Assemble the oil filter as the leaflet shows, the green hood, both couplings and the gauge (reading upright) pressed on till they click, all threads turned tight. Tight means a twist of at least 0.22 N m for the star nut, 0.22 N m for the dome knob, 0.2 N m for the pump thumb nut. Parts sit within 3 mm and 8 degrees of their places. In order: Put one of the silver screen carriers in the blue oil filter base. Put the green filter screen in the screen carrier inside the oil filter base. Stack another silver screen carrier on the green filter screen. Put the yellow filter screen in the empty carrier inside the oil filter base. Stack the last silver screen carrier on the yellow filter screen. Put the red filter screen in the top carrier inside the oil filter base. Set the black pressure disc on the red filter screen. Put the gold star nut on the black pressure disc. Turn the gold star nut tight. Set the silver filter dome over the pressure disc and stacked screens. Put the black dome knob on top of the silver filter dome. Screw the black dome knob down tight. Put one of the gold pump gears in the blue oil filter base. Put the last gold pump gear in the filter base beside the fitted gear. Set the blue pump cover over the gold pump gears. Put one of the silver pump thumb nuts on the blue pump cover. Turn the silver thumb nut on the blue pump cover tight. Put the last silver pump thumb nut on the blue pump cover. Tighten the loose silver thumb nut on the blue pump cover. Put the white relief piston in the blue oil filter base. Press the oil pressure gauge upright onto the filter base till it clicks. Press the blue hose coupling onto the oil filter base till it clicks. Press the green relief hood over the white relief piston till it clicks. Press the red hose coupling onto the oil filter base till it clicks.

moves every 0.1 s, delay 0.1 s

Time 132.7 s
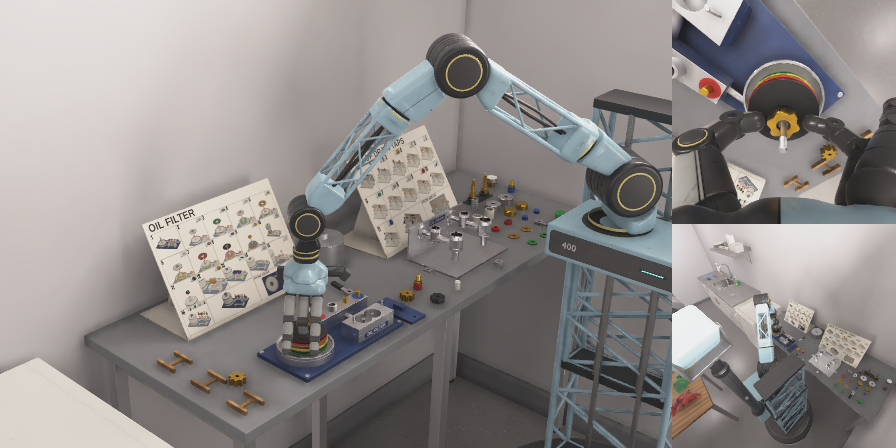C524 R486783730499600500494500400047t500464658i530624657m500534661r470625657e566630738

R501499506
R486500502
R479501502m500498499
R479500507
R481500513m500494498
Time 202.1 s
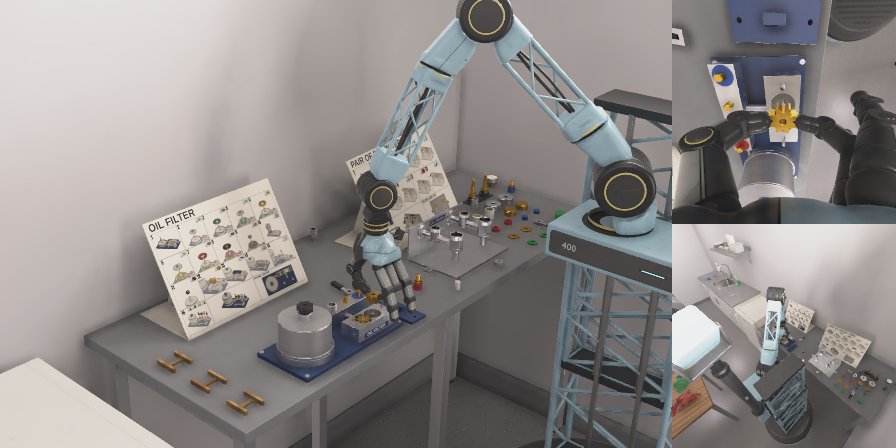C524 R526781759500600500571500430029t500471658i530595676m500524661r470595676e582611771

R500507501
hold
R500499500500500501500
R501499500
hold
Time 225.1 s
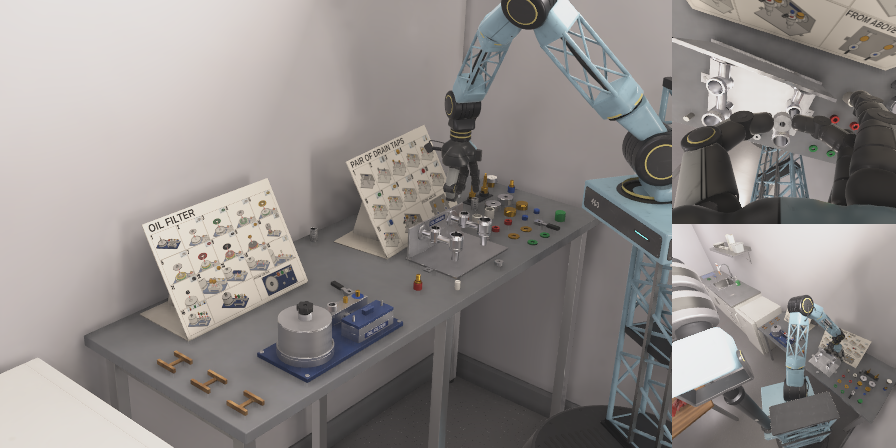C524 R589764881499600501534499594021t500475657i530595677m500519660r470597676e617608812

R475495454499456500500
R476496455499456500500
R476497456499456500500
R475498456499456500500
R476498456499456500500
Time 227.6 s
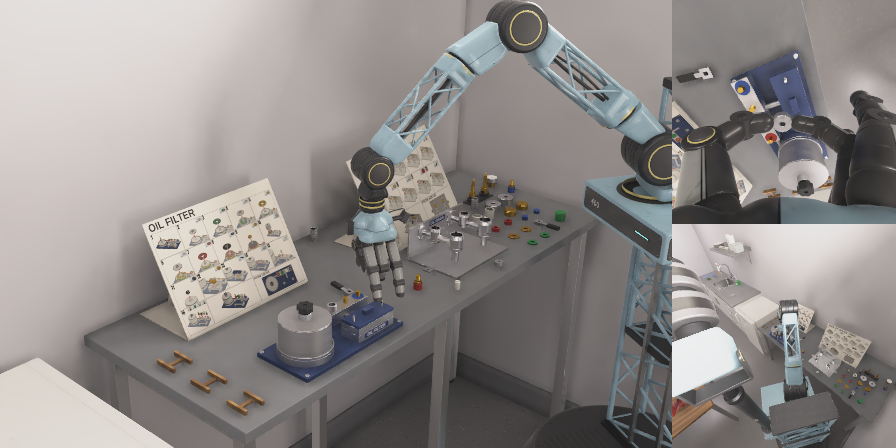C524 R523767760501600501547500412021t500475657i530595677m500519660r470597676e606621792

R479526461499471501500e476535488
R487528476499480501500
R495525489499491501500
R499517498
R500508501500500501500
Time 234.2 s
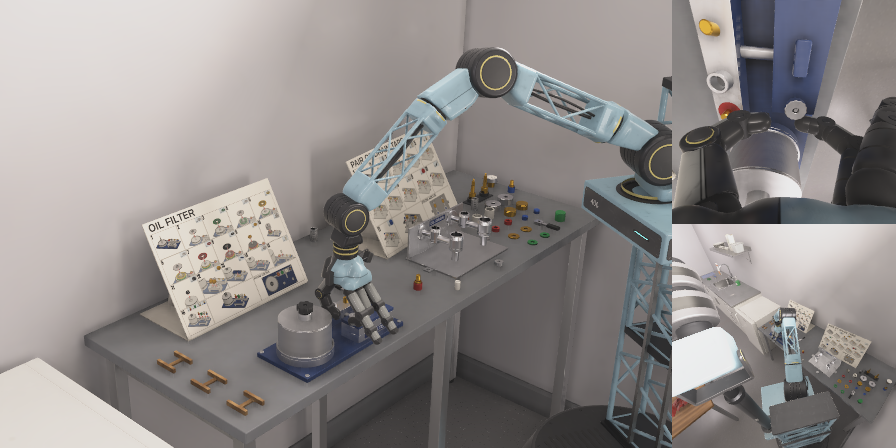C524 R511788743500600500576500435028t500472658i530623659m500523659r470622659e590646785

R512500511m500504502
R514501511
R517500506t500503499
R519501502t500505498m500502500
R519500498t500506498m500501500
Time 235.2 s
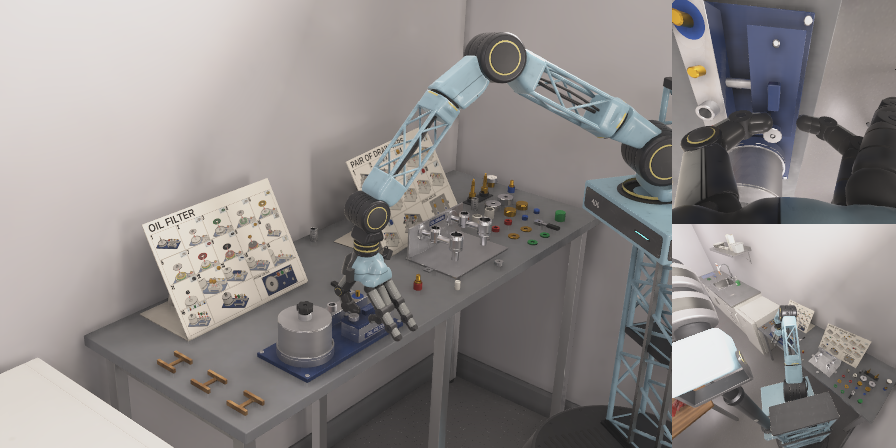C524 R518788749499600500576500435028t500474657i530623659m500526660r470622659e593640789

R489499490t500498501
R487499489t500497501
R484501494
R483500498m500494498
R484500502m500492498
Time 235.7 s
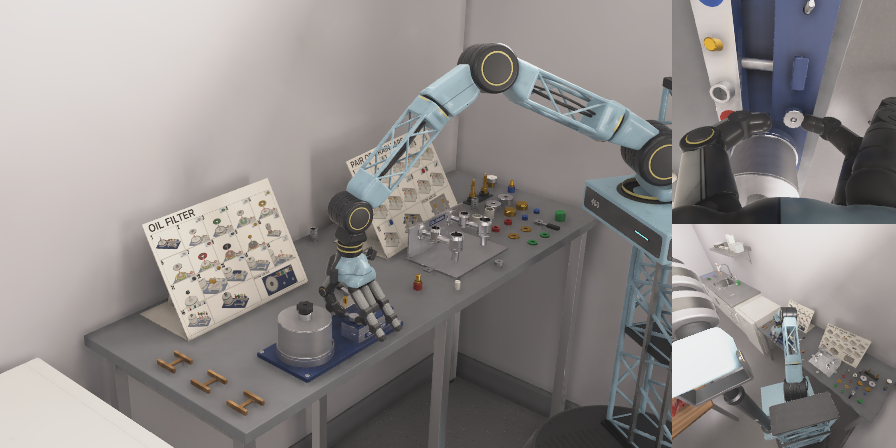C524 R510788747500600500576500435036t500473657i530623659m500532662r470622659e590645788

R489500502m500491497
R508500492m500490497
R527500481m500491497e510485485
R529499486m500495498
R519499500m500501500
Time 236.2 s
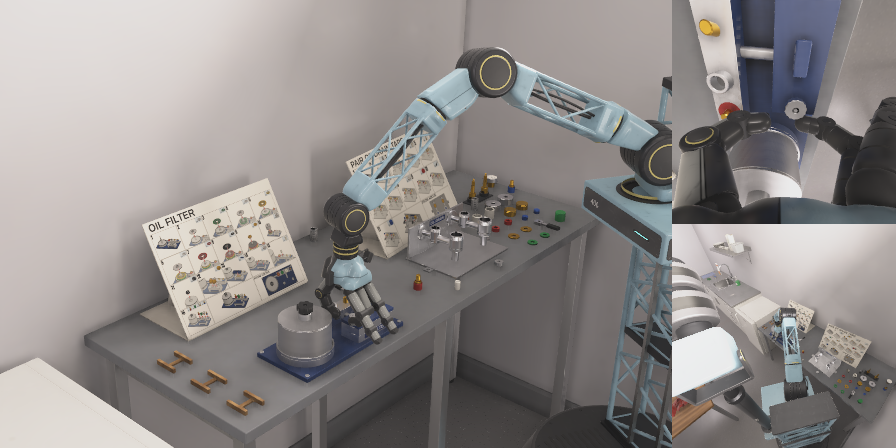C524 R511788743500600500576500435028t500472658i530623659m500523659r470622659e590646785

R511500512m500504501
R513501512500500499500
R511500506t500503499
Rt500504499m500502501
Rt500506499
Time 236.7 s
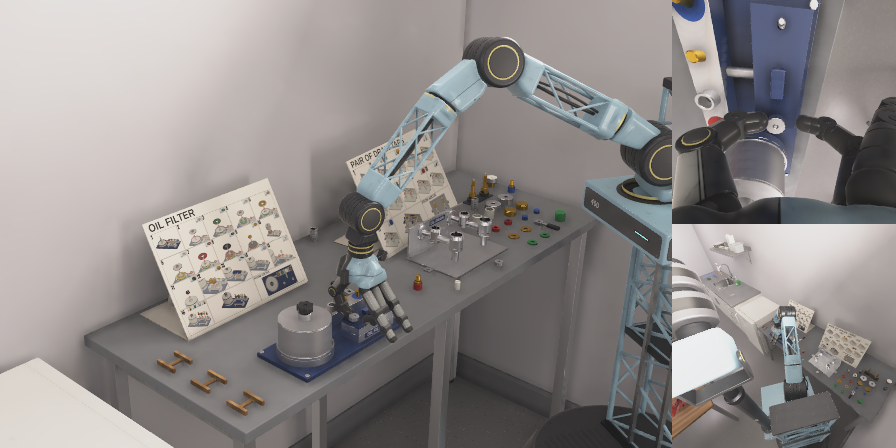C524 R517788746499600500576500435034t500468659i530623659m500525659r470622659e593640787

Rt500506498
R503500499t500507498
R509501499t500508498
R515500499t500508497
R518500497t500508497
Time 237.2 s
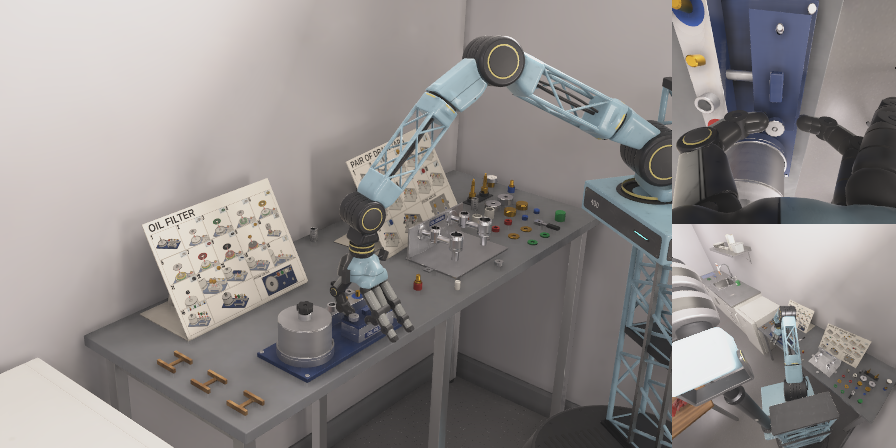C524 R518788747500600500576500435034t500469659i530623659m500526660r470622659e593640787

R512500496t500509497
R490500506
R470500518
R468500514t500501500
R480501500t500497501
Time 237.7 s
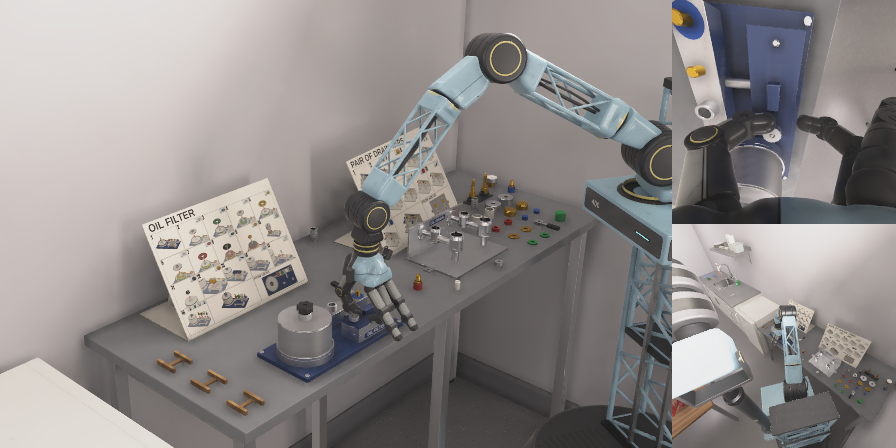C524 R518788749499600500576500435025t500478656i530623659m500526660r470623659e593640789

R489499490t500495501
R487499490t500495501
R484501494t500496501m500496499
R483500498
R484500502m500492498
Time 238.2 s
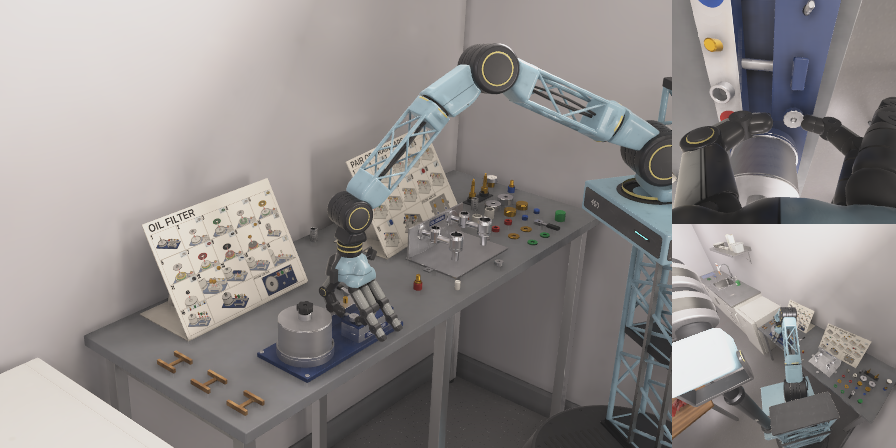C524 R510788747500600500576500435035t500473657i530623659m500532662r470623659e590645788

R489500503m500491497
R507500492m500490497
R526500481m500491496
R529499487
R519499501m500501500
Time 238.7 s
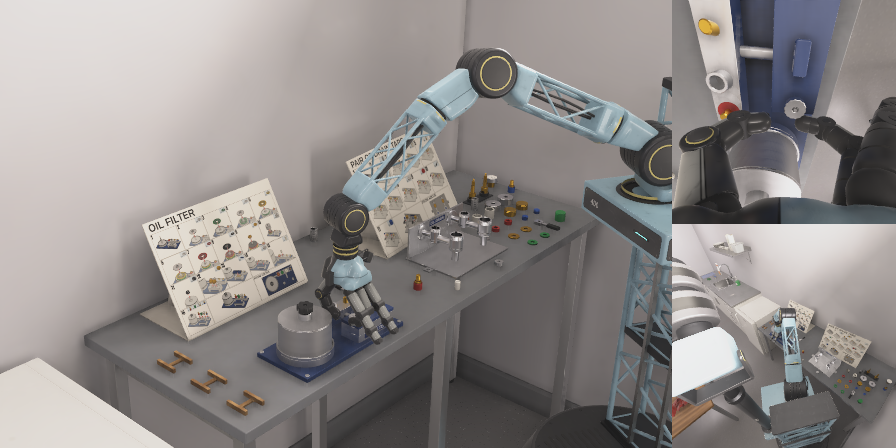C524 R511788743500600500576500435028t500472658i530623659m500523659r470623659e590646785

R511500512m500504502
R514501511
R518501506t500503499
R519501502
R518500498t500506498
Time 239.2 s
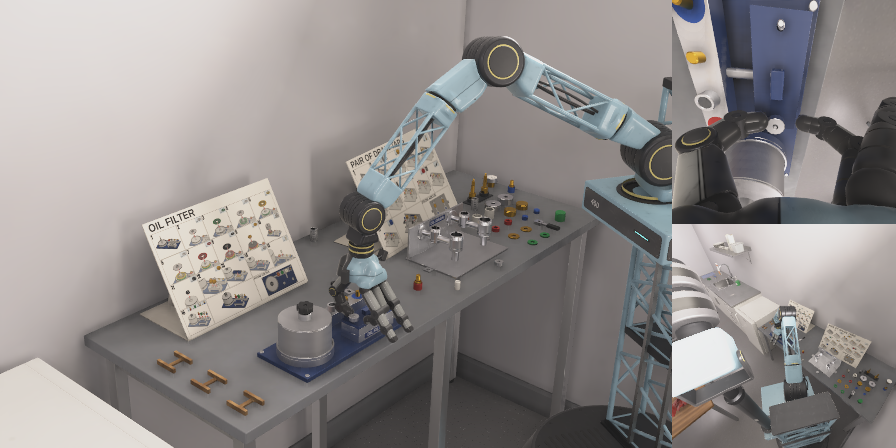C524 R518788746499600500576500435034t500468659i530623659m500525660r470623659e593640787

R512500497t500507498
R491500507t500507498
R471500518
R469500513t500503499
R480501500t500499500
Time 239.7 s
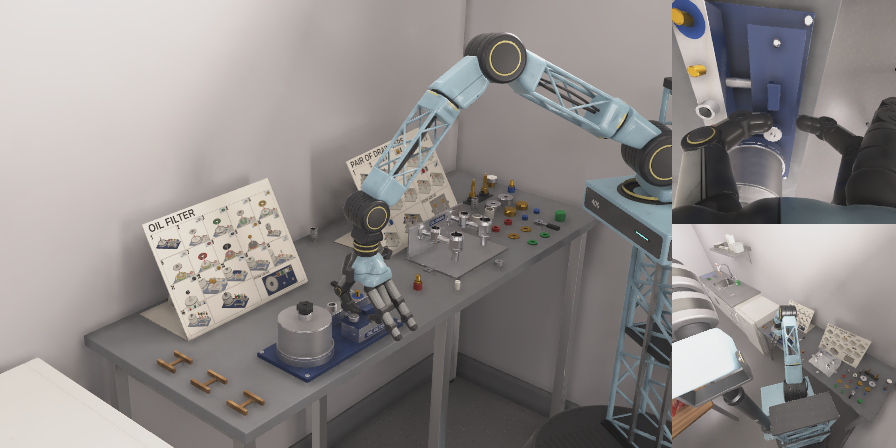C524 R518788749499600500576500435028t500474657i530623659m500525660r470623659e593640789

R488500491t500498501
R487499490t500497501
R484500494
R482500497m500494498
R483500501m500491497
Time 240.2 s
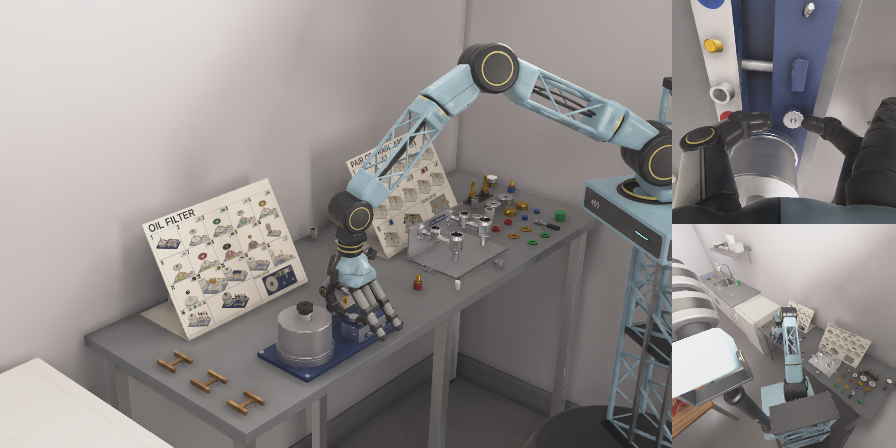C524 R510788747500600500576500435037t500473658i530623659m500533662r470623659e590645788

R488500502m500490497
R502500494m500489497
R517501485500497500500m500491497
R523500491500480500500
R520500507500462501500m500499500
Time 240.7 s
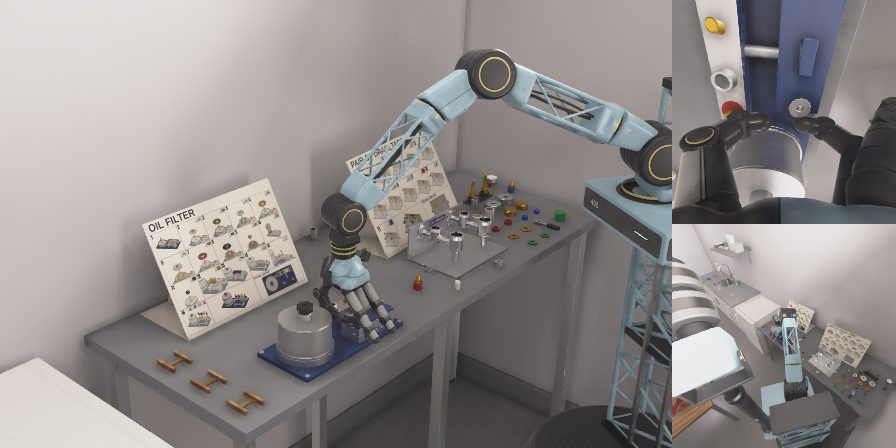C524 R509788744500600500577500436027t500472658i530623659m500522659r470623659e589647786

R511500515500465500500m500503501
R506500507499482500500m500505502
Rm500504501
hold
Rm500501500
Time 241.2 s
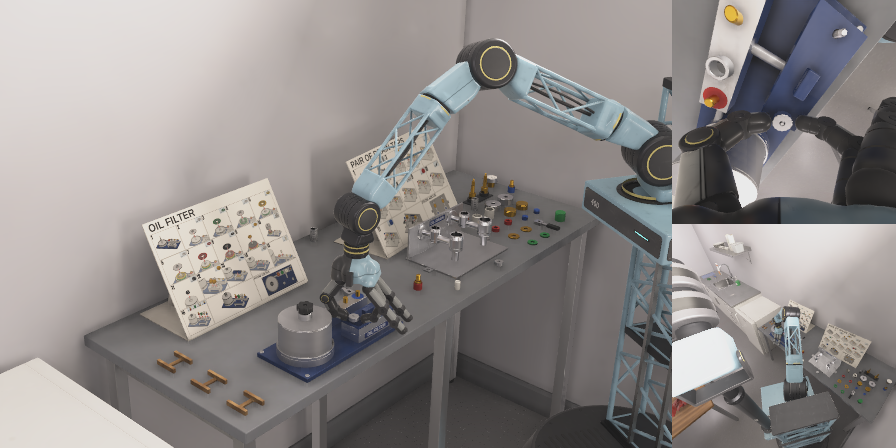C524 R515788746499600499596500472030t500472658i530623659m500525660r470623659e590644793

R499500501
R499500501
R499500502
hold
hold
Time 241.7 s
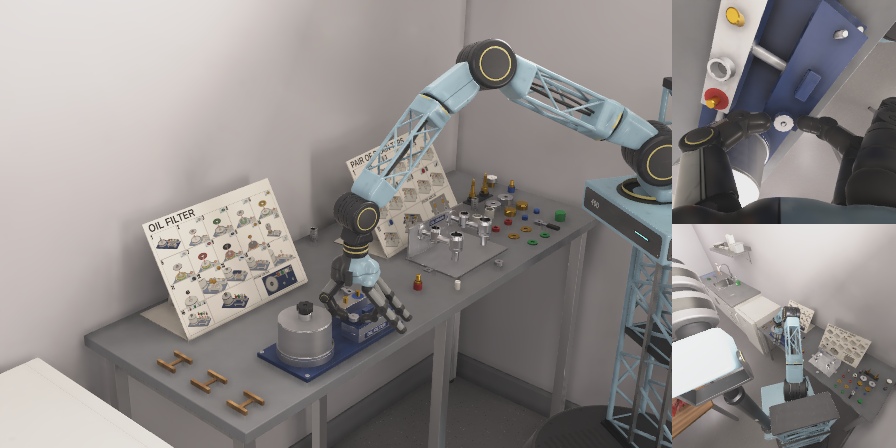C524 R514788747500600499596500472031t500472658i530623659m500526660r470623659e590644793

Rt500501500i500502498m500499500r500502498
Rt500505500m500496500
R500500500m500495500
Rm500495500
Rt500503500m500495500
Rt500502498i500502498m500494497r500502498
Rt500508495i500498501m500484491r500499501
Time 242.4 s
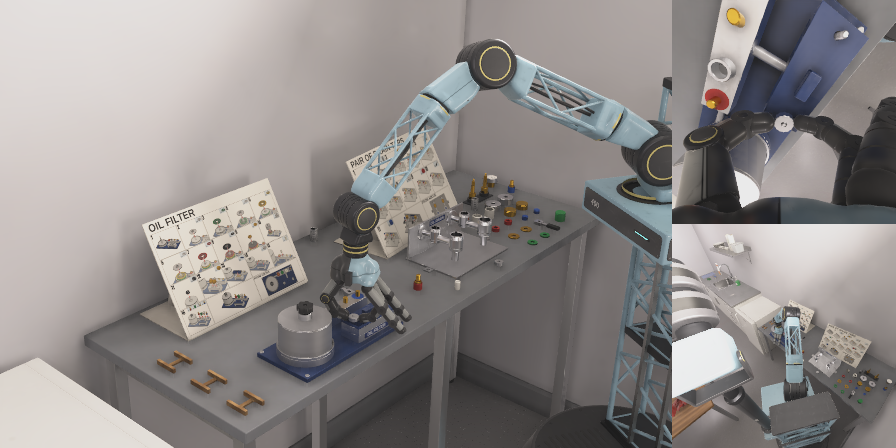C524 R514788747500600499596500472023t500476658i530622659m500522661r470622660e590644793

Rt500514492i500495504m500476485r500495504
Rt500514492i500492506m500475485r500492506
Rt500515492i500494505m500475486r500491507
R499499499500501500500i500496503r500492506
R499499499500508500500t500515493i500498501r500492505
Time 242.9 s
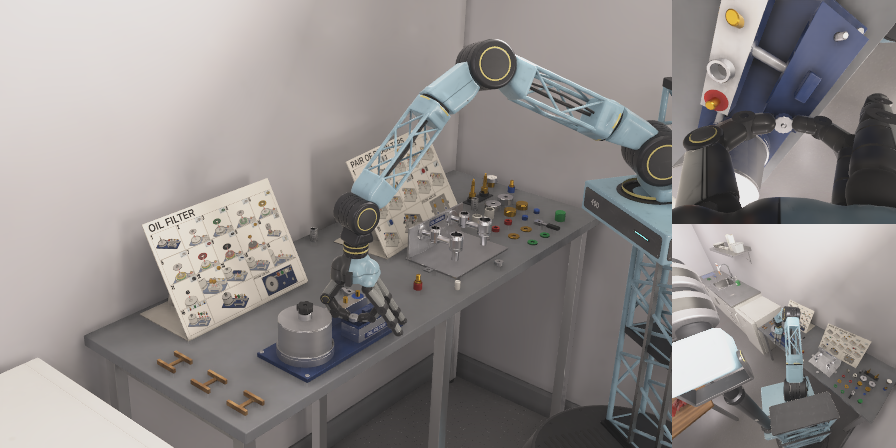C524 R514789747500600499596500472019t500478656i530610669m500519659r470614666e590645793

R499499499500519500500r500495503e503496487
R499499499500527500500i500498501r500496502
R499499499500529500500i500495503m500475486r500494503
R499499499500529500500
R498499499501529500500i500495503r500493504
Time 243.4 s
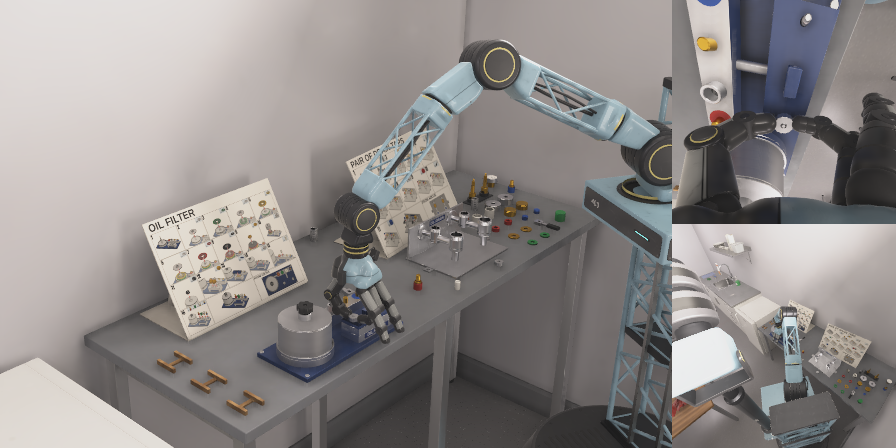C524 R514789747500600499579500439018t500479656i530606671m500520659r470604672e591643788

R498499499501529500500i500496502r500494503
R498499499500529500500
R499499500500521500500
R499499500500510500500i500497501r500497501
hold
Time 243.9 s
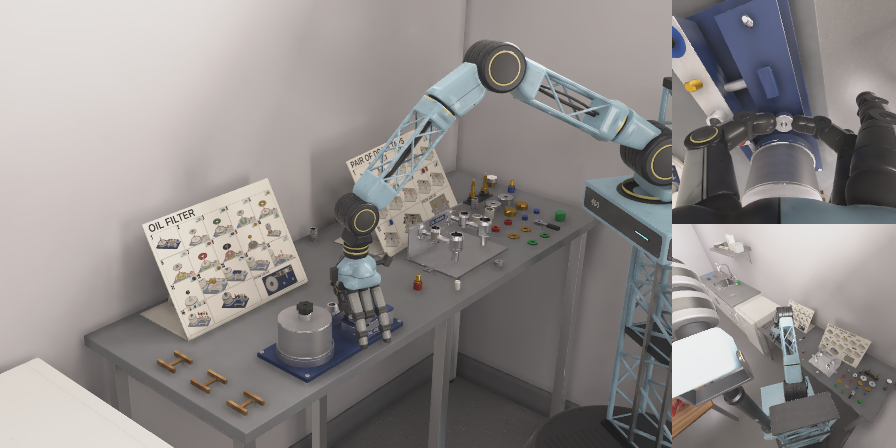C524 R514788746499600500546500411017t500478657i530601674m500519659r470597675e593642782

Rt500514492i500497501
R499499501500501500500i500496502
R499499500500508500500
R499499500500518500500
R499499500500524500500
R499499500500526500500
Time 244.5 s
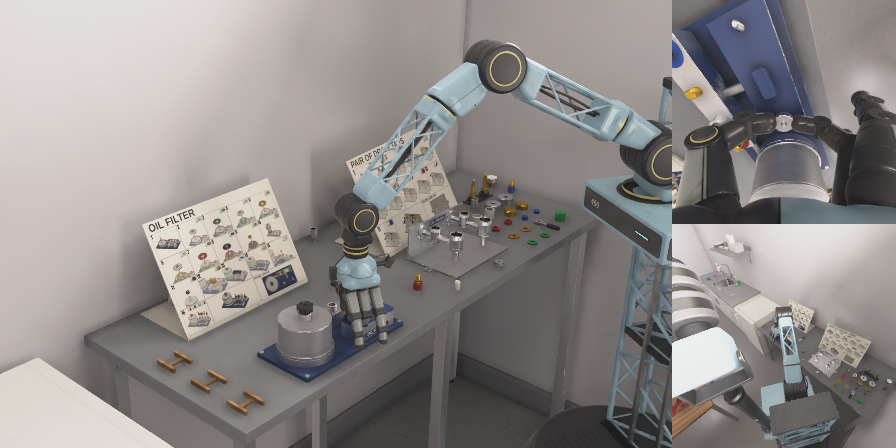C524 R514788746499600500535500406017t500478657i530596676m500519659r470595676e594642780

R499500501500520500500
hold
hold
Rt500513493i500499500m500478488
Rt500506497m500489495
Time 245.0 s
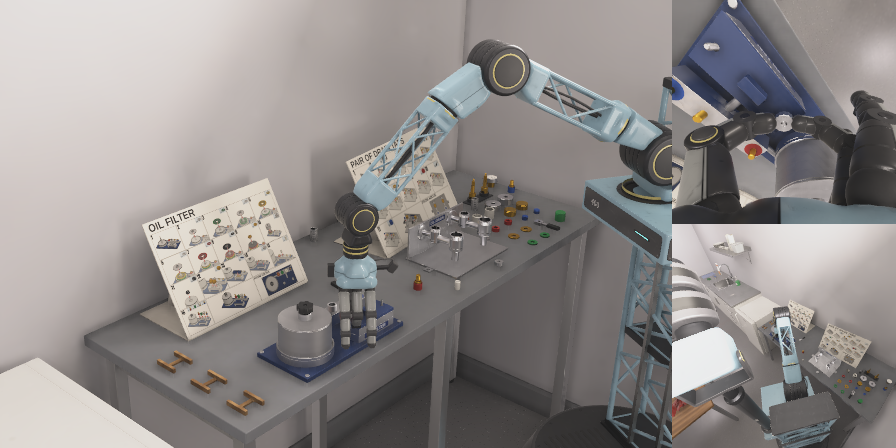C524 R514788746499600500510500401017t500478657i530595677m500519659r470595676e594641777

R499501501t500499500i500501500m500499500
Ri500501500m500499500
Rt500499500m500499500
R500500500t500499500m500500499
R500493500t500498500m500501500
R501485501t500494501i500505497m500505500r500505497
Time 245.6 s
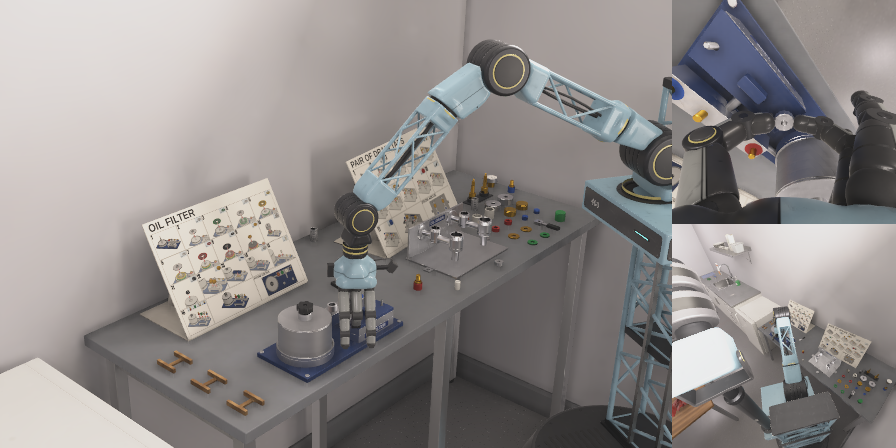C524 R514788746499600500510500400022t500476657i530596676m500522659r470595676e594641777

R503482503t500492500i500516491m500507500r500516491
R507484506t500494500i500517490r500520488
R516486515500502499500t500497500i500516490r500520488
R527485526500503499500i500514489r500513491
R537484538500505500500i500512491r500510493
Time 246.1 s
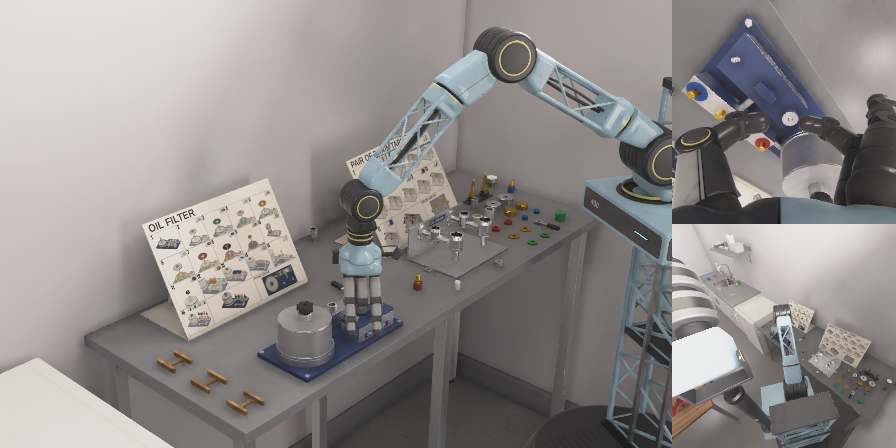C524 R518780751499600500508500400036t500470657i530613666m500529660r470616664e598634779

R544485544500507500500i500509493r500506495
R547487547500508499500t500500501i500505496r500505496
R548489547501509499500m500500501
R547491548501510499500
R547493547500510499500i500501499e525473517
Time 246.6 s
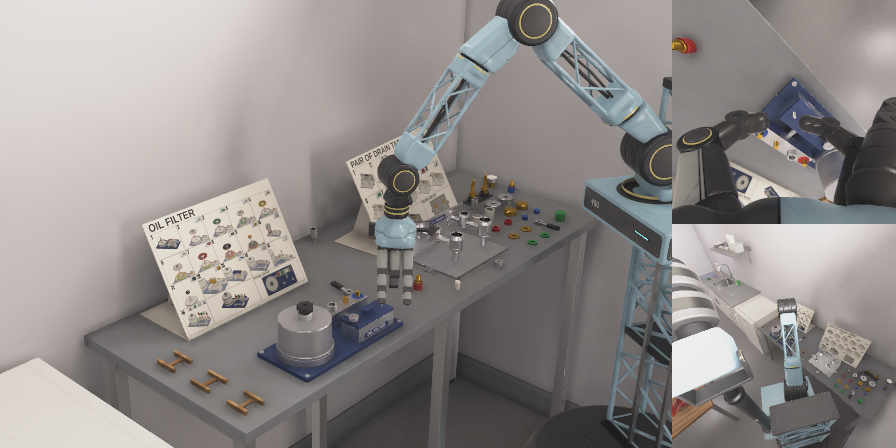C524 R541774773499600500495500400036t500469658i530623658m500529660r470625657e611616790

R547495548500510499500i500502498e523477518
R548497548500511499500
R548500548501511499500
R548502548501511499500
R547504547500511499500
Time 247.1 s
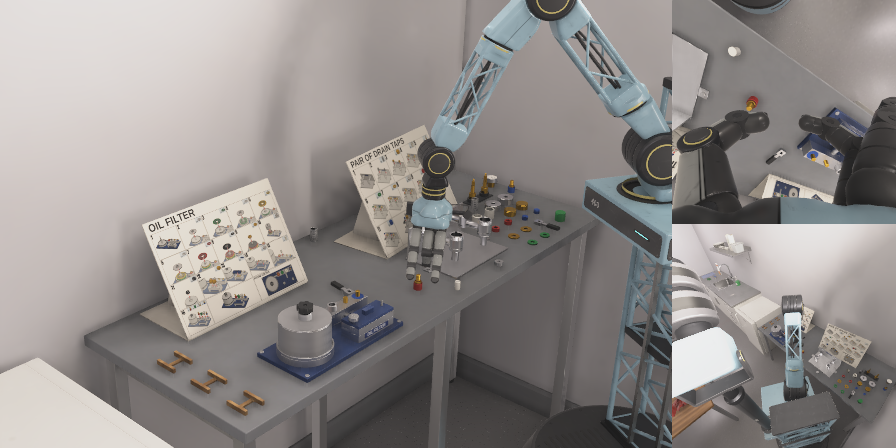C524 R565772798499600500476500403036t500469658i530623659m500529660r470625657e623603801

R547505547500511499500
R547507547500511499500
R548510546500511499500
R547512546501510499500
R547514547501509499500
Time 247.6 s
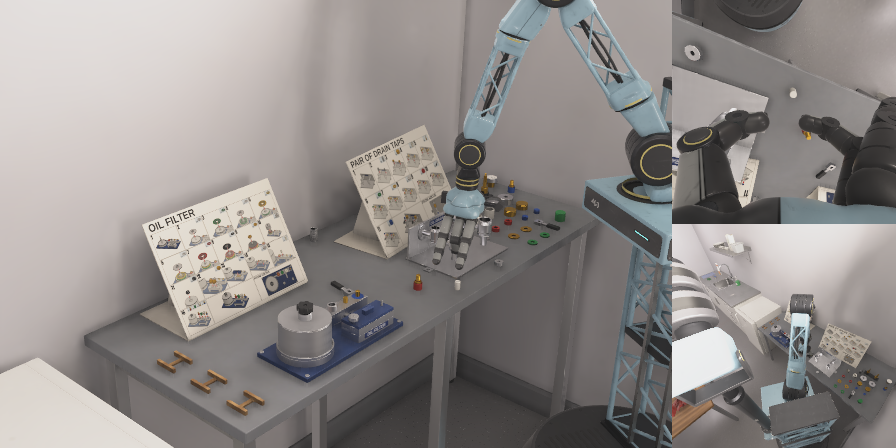C524 R590776822499600500457499410036t500469658i530623659m500529660r470625657e630598814

R546516546500509499500
R545517545500508499500
R541517541500507500500
R535516534501505500500
R526515525501503500500
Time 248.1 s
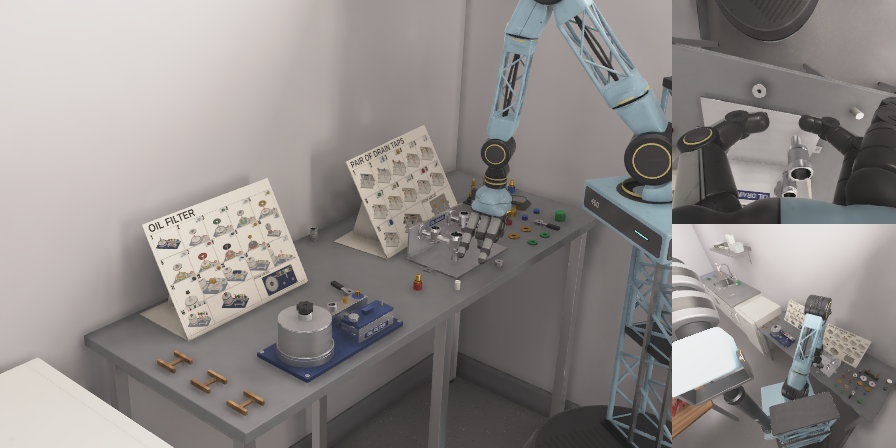C524 R612784844499600500445499417036t500469658i530623659m500529660r470625657e633601834

R517513517
R509513509
R503513503
R500509500
hold
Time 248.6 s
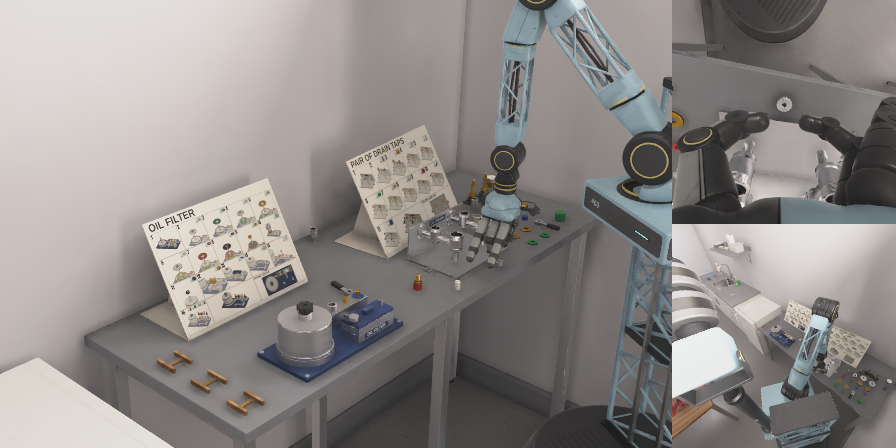C524 R619791851499600500444500417036t500469658i530623659m500529660r470625657e630606844

hold
hold
hold
hold
hold
R500500499
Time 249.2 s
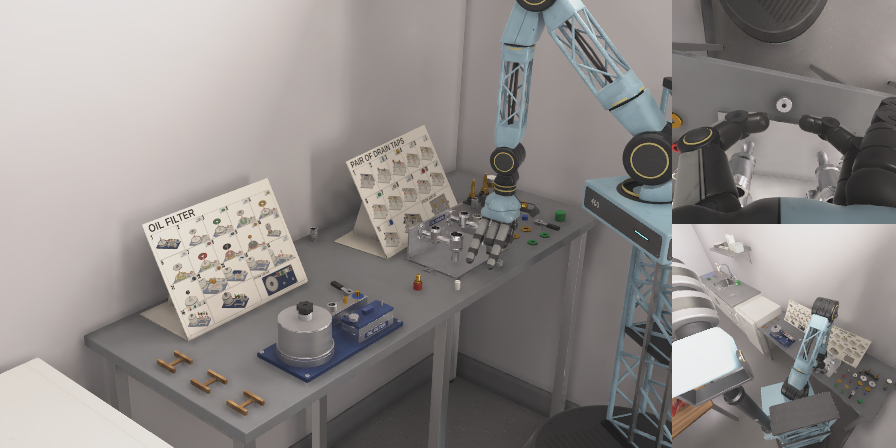C524 R618792851499600500444500417036t500469658i530623659m500529660r470625657e629607844

R501500499
hold
hold
hold
R500509499
R501518498499501499500
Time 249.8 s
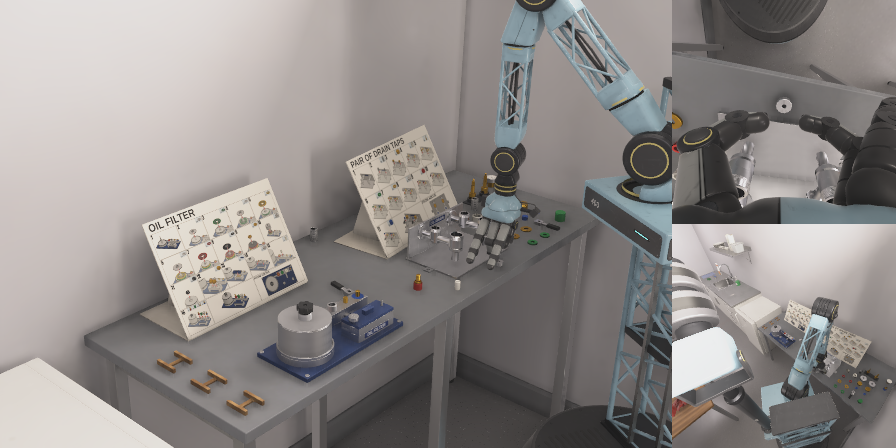C524 R619792850499600500444500417036t500469658i530623659m500529660r470625657e629607844

R501523498
R500521499500500500500
R501516499
R500511499
R500506500
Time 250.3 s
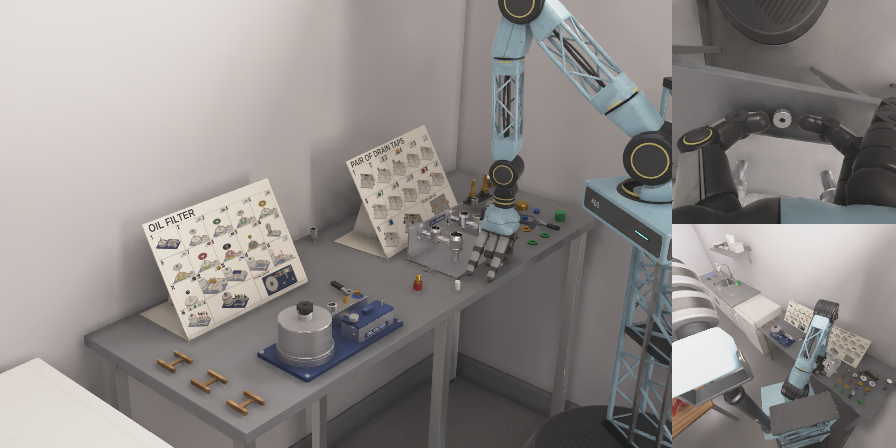C524 R619801850500600500444500417036t500469658i530623659m500529660r470625657e620616848

hold
hold
hold
Rt500503500i500502498m500496500
Rt500505500m500495500
Rm500495500
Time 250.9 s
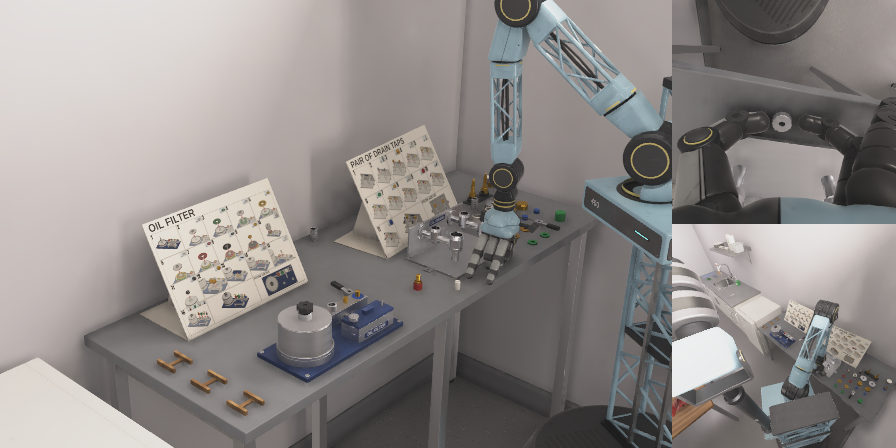C524 R619803850500600500443500418034t500470658i530622659m500527660r470625657e619618848

Rt500504500m500495500
Rm500495500
Rt500503500m500495500
Rt500503500m500495500
Rt500499499m500499499
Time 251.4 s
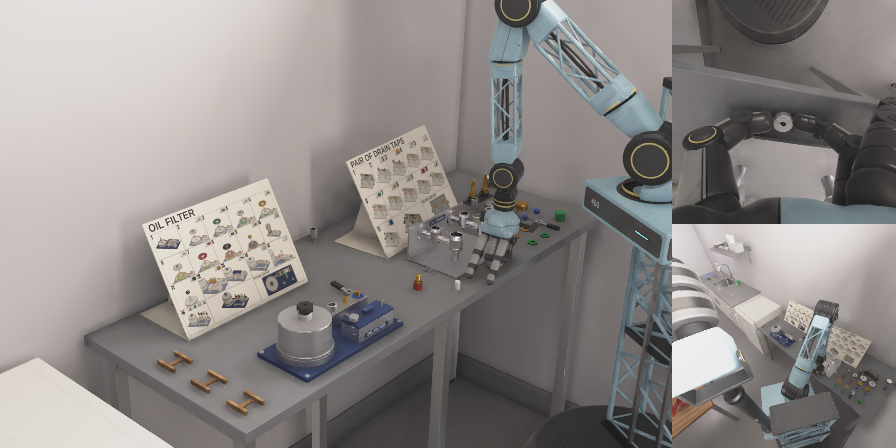C524 R619803850500600500443500418023t500475658i530622660m500521661r470625657e619618848

Rt500500499i500502498m500496498r500499501
Rt500502498i500498502m500494496r500495504
Rt500504498i500493505m500493496r500491508
Ri500491507m500494497
Rt500505498i500492506m500493498r500492506
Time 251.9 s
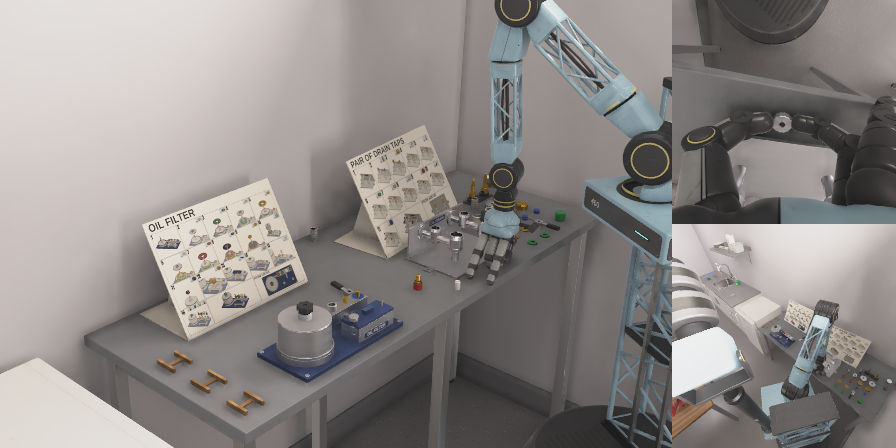C524 R619803850500600500443500418021t500475657i530617664m500519659r470619662e619618848

Ri500494504r500492506
R501497501r500492506
R500491501t500505498i500496503r500492505
R498486498r500492505
R494484492501498499500
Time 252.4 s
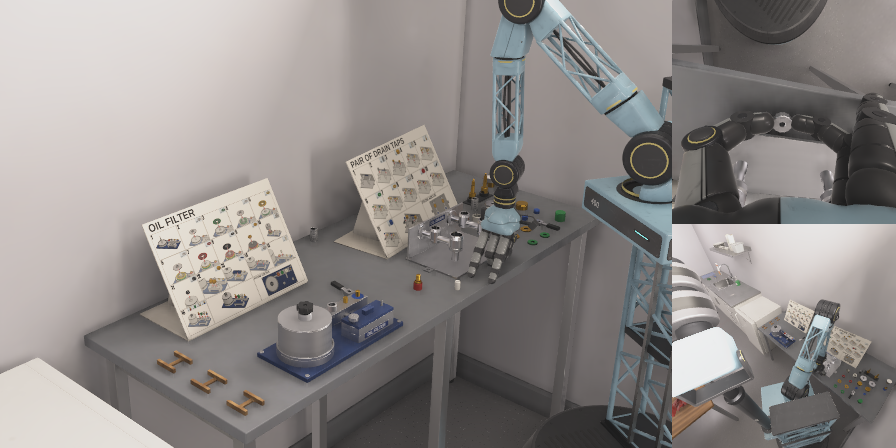C524 R619800850500600499444499417020t500476657i530606671m500519660r470609669e621616849

R485480483500494499500i500501499m500492497r500494504
R475476473500489500500r500493504
R466473464500485500500
R460474457500481500500i500498501m500492496r500498501
R456477455500478500500i500496502r500499500e503486455
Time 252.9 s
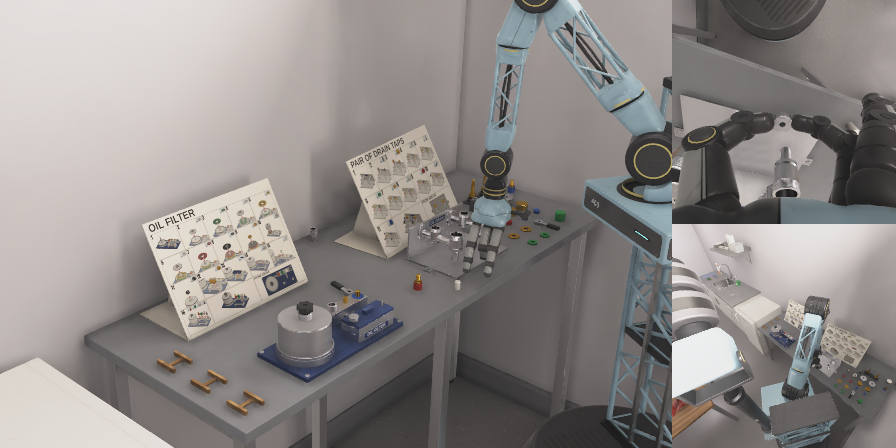C524 R607788837500600500458500409020t500476657i530607670m500519660r470600674e626606834

R456481456500475500500r500498500e501491461
R454485455500474500500i500496502
R453488455500474500500i500495502r500497501
R451491455500473500500i500495502r500496502
R451494455499472500500
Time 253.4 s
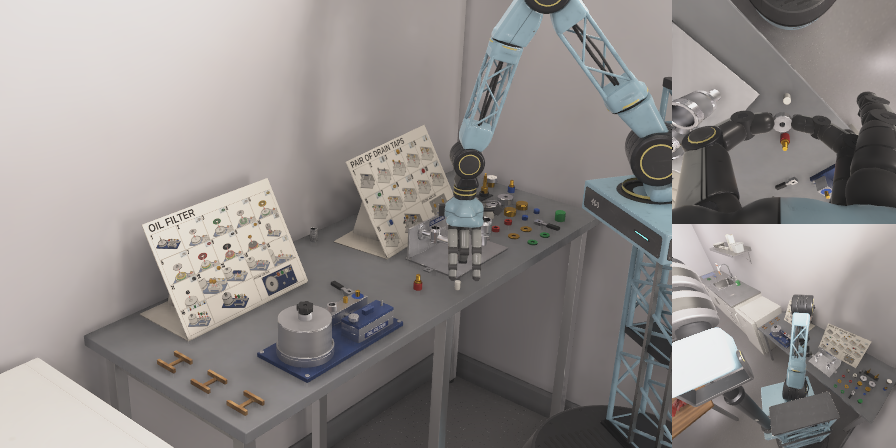C524 R584780814500600501502501400019t500476657i530601674m500519660r470597675e625602815

R451496454499472500500i500495502
R451497455499473501500
R451497455500474501500
R452497455500475501500
R452497455499477500500
